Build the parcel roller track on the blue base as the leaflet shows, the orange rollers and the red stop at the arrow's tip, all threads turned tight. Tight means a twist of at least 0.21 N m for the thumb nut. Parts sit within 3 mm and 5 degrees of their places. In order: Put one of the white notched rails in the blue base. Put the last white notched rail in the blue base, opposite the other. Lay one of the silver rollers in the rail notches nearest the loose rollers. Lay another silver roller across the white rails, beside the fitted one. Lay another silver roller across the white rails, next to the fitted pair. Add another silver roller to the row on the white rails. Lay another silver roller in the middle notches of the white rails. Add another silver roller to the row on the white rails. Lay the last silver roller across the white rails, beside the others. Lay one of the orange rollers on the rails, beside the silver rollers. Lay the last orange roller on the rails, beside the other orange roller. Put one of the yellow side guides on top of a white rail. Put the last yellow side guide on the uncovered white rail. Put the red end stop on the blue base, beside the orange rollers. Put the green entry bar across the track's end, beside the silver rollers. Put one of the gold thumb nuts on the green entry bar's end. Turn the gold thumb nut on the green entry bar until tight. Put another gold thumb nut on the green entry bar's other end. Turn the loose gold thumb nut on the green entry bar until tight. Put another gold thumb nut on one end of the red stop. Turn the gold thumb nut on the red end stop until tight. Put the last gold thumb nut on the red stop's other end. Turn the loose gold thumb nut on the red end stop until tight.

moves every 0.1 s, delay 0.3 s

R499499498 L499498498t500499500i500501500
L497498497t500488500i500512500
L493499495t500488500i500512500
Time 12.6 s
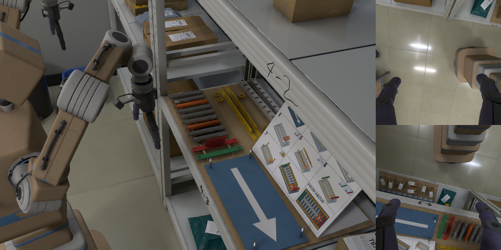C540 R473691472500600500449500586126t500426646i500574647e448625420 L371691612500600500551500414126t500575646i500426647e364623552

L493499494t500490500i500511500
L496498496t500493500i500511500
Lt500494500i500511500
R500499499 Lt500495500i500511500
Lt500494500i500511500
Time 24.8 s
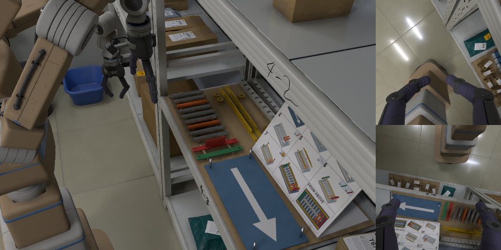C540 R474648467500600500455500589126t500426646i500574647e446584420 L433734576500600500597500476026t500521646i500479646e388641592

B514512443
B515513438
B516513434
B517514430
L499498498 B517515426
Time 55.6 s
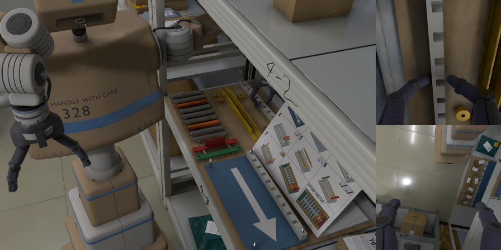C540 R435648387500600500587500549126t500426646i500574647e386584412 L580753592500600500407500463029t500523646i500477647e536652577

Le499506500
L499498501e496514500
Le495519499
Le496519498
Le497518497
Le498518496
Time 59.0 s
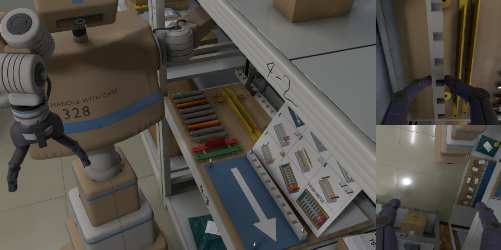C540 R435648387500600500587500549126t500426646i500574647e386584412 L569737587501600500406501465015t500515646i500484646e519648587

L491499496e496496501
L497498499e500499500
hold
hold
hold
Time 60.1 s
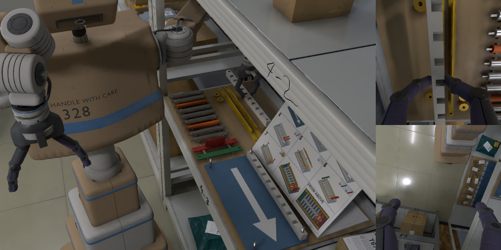C540 R436648387500600500587500549126t500426646i500574647e387584411 L561737584500600499406500466015t500515646i500484646e513644588

B539468568
B537469566
B532473558
B525479545
B515487527
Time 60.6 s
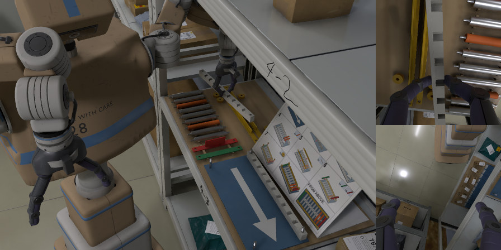C540 R452648368500600500576500565126t500426646i500574647e400584384 L537737586501600500415500448015t500515646i500484646e489644582

L498499502
hold
hold
hold
hold
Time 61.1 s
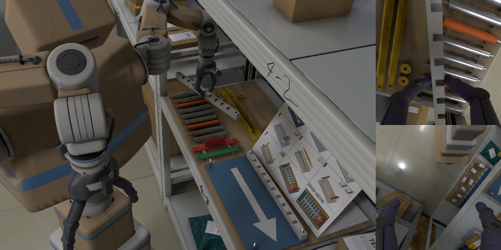C540 R467648359500600500566500575126t500426646i500574647e412584367 L520737586501600500423500437015t500515646i500484646e473644575

hold
hold
hold
hold
hold
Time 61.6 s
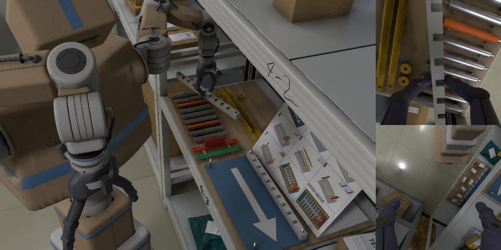C540 R467648359500600500566500575126t500426646i500574647e412584367 L520737586501600500422500437015t500515646i500484646e473644575

L498498498500503500500
L498498497500506500500e502493500
L497498495500510500500e502488500
L496498492500515500500e500490500
L494498490500521500500e499493499
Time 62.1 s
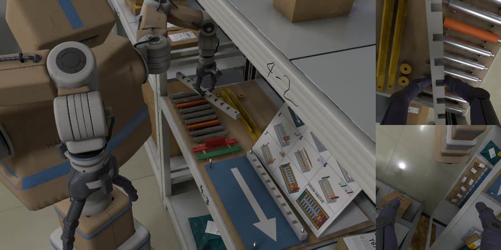C540 R467648359500600500566500575126t500426646i500574647e412584367 L520737586500600500421500439015t500515646i500484646e473643575

Re501501503 L494498488500524500500e498494499
L494499486500528500500
L494498486500529499500
L493499486499530500500e505483498
L493498486500530500500e510476497
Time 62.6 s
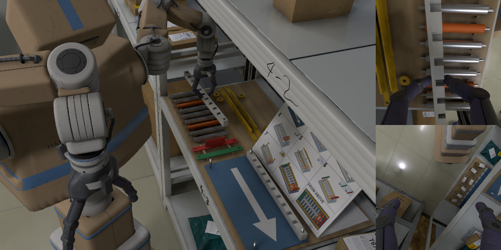C540 R467648359500600500566500575126t500426646i500574647e412584367 L518737581500600500405500470015t500515646i500484646e473638575

L493499486500530500500e510480497
L493499485499530500500
L493499486499529500500
L494498487500529500500
L495498487500530500500
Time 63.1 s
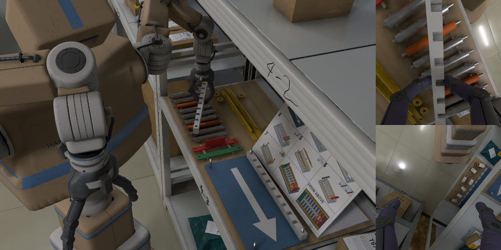C540 R467648359500600500566500575126t500426646i500574647e412584367 L515738573500600500403500525015t500515646i500484646e475630574

L495498487500530500500
L495498488500529499500
L495498488500529500500
L495499486500530500500e503499500
L496499482499530500500e504501500
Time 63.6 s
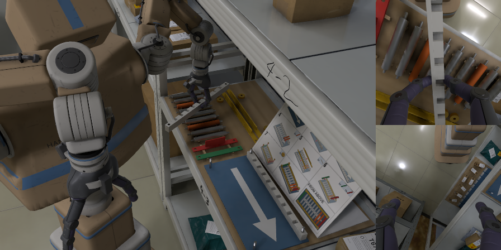C540 R467648359500600500566500575126t500426646i500574647e412584367 L513738566500600500430500571015t500515646i500484646e477627573

L497499480500529500500
L499498477500530500500
L503498475500530500500
L507498472500530500500
L511498465500530500500
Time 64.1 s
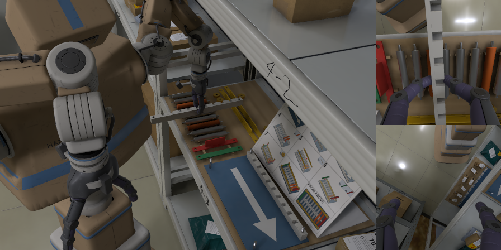C540 R467648359500600500566500575126t500426646i500574647e412584367 L512738559500600500472500596015t500515646i500484646e479626573

L515498456499530500500e539514496
L520498448499529500500e550522491
L523498441500529499500
L523499439500527499500
L522499437500526500500
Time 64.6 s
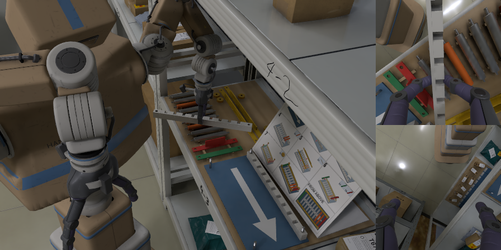C540 R467648359500600500566500575126t500426646i500574647e412584367 L518738539499600500532500595015t500515646i500484646e499631571

L519498436500524500500
L516498436500522500500
L514499434499520499500e548530440
L510499433499517499500e542519434
L507499436500515499500e535506432
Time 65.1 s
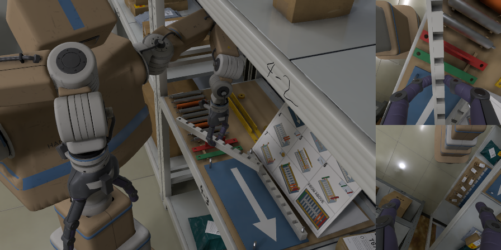C540 R467648359500600500566500575126t500426646i500574647e412584367 L530738507499600500572500570015t500515646i500484646e532648551

L505499439500514500500e527495431
L504498447500513500500e518489440
L503498455499511499500e511485451
L501498464499508499500e506488460
L501498473499506500500e503489468
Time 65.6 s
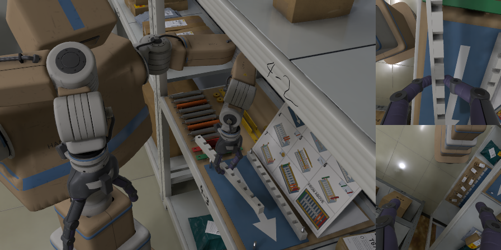C540 R467648359500600500566500575126t500426646i500574647e412584367 L536739473499600500589500546015t500515646i500484646e549651517

L500498481499505500500e501492478
L500498488e500496485
L499498494500501500500e500499492
Le500499496
hold
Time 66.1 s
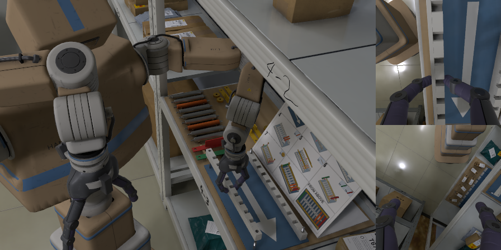C540 R467648359500600500566500575126t500426646i500574647e412584367 L538739458500600500594500534015t500515646i500484646e551646503

hold
hold
hold
hold
L499498501
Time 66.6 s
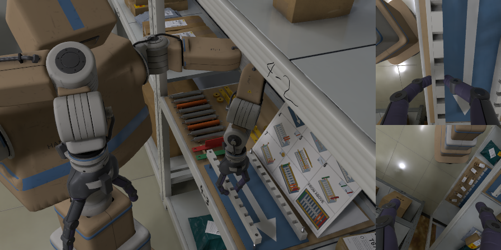C540 R467648359500600500566500575126t500426646i500574647e412584367 L538739457500600500594500533015t500515646i500484646e551645502

hold
hold
L499497500
hold
hold
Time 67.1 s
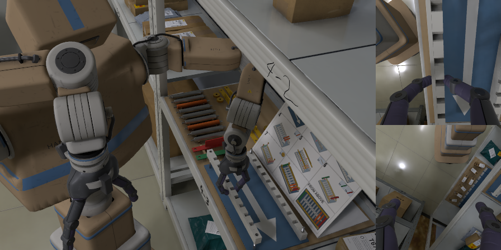C540 R467648359500600500566500575126t500426646i500574647e412584367 L538739457499600500594501533015t500515646i500484646e551646502

L498499500
L499500499500501500500
L499500499
L498501500
L498503501
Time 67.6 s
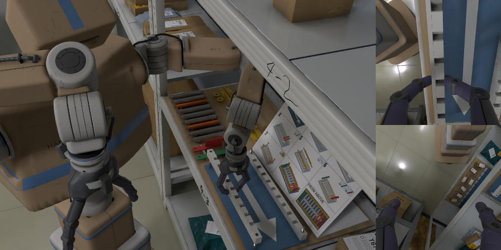C540 R467648359500600500566500575126t500426646i500574647e412584367 L538739457499600500594501533015t500515646i500484646e551646502

L499504500
L499503500
L498503500
L498504500
L499504500
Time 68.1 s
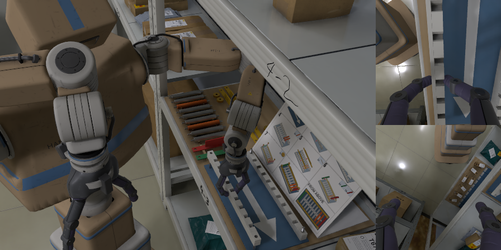C540 R467648359500600500566500575126t500426646i500574647e412584367 L538742457499600500595501532015t500515646i500484646e551647502

L499504500
L499503500
L499503500
L498503500
L498504500
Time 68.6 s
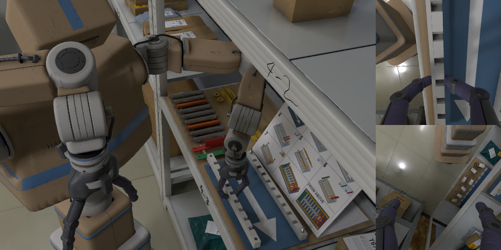C540 R467648359500600500566500575126t500426646i500574647e412584367 L538745457499600500595501532015t500515646i500484646e551649501

L498504500
L499504500
L499503500
L499504500
L498504500
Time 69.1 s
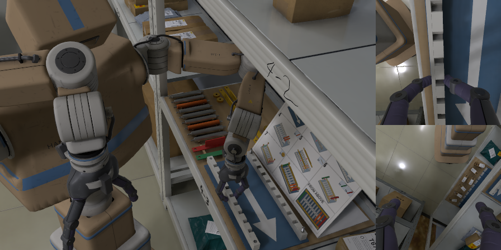C540 R467648359500600500566500575126t500426646i500574647e412584367 L538748457499600500595501532015t500515646i500484646e551651501

L498504500
L499503500
L499503500
L499503500
L498502500
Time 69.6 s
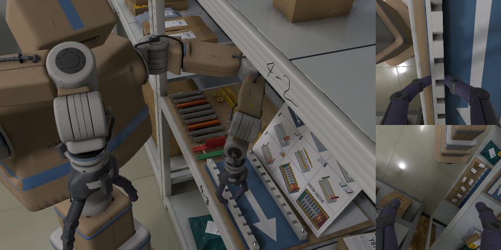C540 R467648359500600500566500575126t500426646i500574647e412584367 L538751457499600500595501532015t500515646i500484646e551653500

hold
hold
L499498500
hold
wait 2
Lt500492497i500512496
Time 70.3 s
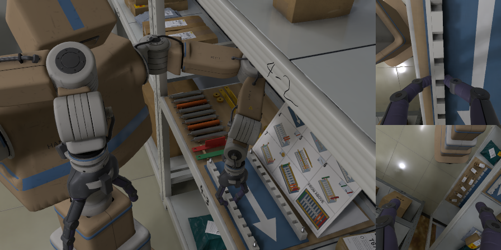C540 R467648359500600500566500575126t500426646i500574647e412584367 L538752457499600500595501532017t500516646i500483647e551654500

Lt500499500i500502500
Lt500502500i500498500
Lt500504500i500496500
Lt500504499i500496499
Lt500503500
Lt500502500i500498500
hold
L498496500t500501500
L498487501
L498478504500498500500
